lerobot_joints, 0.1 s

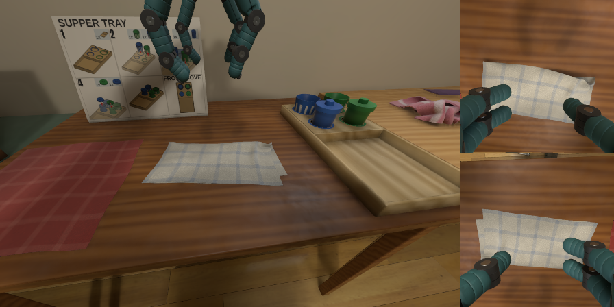R joints 98 30 -62 97 89 -100 -12, 419 28 224, 0 1 -100, -15 99 1, 50, tips 0 -34 146, 12 33 147, -12 33 146. L joints 103 30 -69 60 -91 95 -33, 578 37 220, 0 0 -100, 9 -100 0, 50, tips 0 34 145, 12 -33 147, -12 -33 147. Torso joints 461. Base. Head 0 38. Camera 193 0 260, 79 0 -62, 0 -100 0
{"right_j1.pos": 98.2, "right_j2.pos": 30.4, "right_j3.pos": -62.5, "right_j4.pos": 97.0, "right_j5.pos": 89.0, "right_j6.pos": -99.6, "right_j7.pos": -12.1, "right_grip.pos": 40, "right_thumb_x.pos": 0.0, "right_thumb_y.pos": -34.4, "right_thumb_z.pos": 145.9, "right_index_x.pos": 11.5, "right_index_y.pos": 32.6, "right_index_z.pos": 146.7, "right_middle_x.pos": -11.5, "right_middle_y.pos": 32.7, "right_middle_z.pos": 146.5, "left_j1.pos": 102.8, "left_j2.pos": 29.8, "left_j3.pos": -68.9, "left_j4.pos": 60.4, "left_j5.pos": -90.5, "left_j6.pos": 94.9, "left_j7.pos": -32.9, "left_grip.pos": 40, "left_thumb_x.pos": 0.0, "left_thumb_y.pos": 34.1, "left_thumb_z.pos": 145.4, "left_index_x.pos": 11.5, "left_index_y.pos": -33.0, "left_index_z.pos": 146.7, "left_middle_x.pos": -11.5, "left_middle_y.pos": -32.8, "left_middle_z.pos": 146.6, "t1.pos": 460.9, "forward.pos": 0.0, "left.pos": 0.0, "turn_left.pos": 0.0, "pan.pos": 0.0, "tilt.pos": 38.1}

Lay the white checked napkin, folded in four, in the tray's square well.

{"right_j1.pos": 97.2, "right_j2.pos": 30.2, "right_j3.pos": -63.3, "right_j4.pos": 96.9, "right_j5.pos": 87.5, "right_j6.pos": -98.7, "right_j7.pos": -12.0, "right_grip.pos": 35, "right_thumb_x.pos": 0.0, "right_thumb_y.pos": -29.4, "right_thumb_z.pos": 145.9, "right_index_x.pos": 11.5, "right_index_y.pos": 28.6, "right_index_z.pos": 146.7, "right_middle_x.pos": -11.5, "right_middle_y.pos": 28.7, "right_middle_z.pos": 146.5, "left_j1.pos": 101.8, "left_j2.pos": 29.5, "left_j3.pos": -69.2, "left_j4.pos": 60.5, "left_j5.pos": -90.8, "left_j6.pos": 94.2, "left_j7.pos": -33.3, "left_grip.pos": 36, "left_thumb_x.pos": 0.0, "left_thumb_y.pos": 30.1, "left_thumb_z.pos": 145.4, "left_index_x.pos": 11.5, "left_index_y.pos": -29.0, "left_index_z.pos": 146.7, "left_middle_x.pos": -11.5, "left_middle_y.pos": -28.8, "left_middle_z.pos": 146.6, "t1.pos": 460.9, "forward.pos": 0.0, "left.pos": 0.0, "turn_left.pos": 0.0, "pan.pos": -0.1, "tilt.pos": 38.1}
